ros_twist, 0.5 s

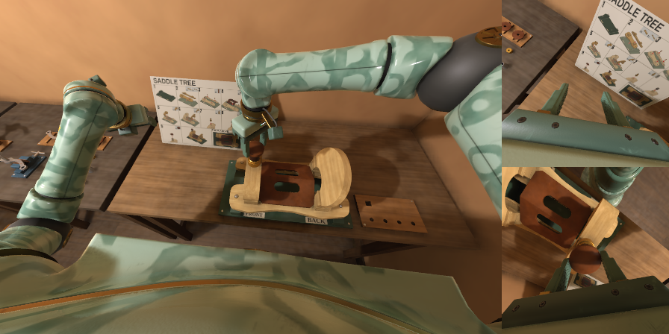R 412 31 275, 0 0 -100, -73 68 0, 55. L 465 404 275, 57 23 -79, 37 -93 0, 62. Base. Camera 96 8 653, 54 6 -84, 11 -99 0

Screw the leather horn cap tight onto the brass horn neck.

right_twist: {linear: {x: 0.000, y: 0.000, z: -0.001}, angular: {x: -0.01, y: 0.00, z: -2.07}}
right_gripper: {position: 0.050}
left_twist: {linear: {x: 0.000, y: 0.000, z: 0.000}, angular: {x: 0.00, y: 0.00, z: 0.00}}
left_gripper: {position: 0.062}
cmd_vel: {linear: {x: 0.000, y: 0.000}, angular: {z: 0.000}}
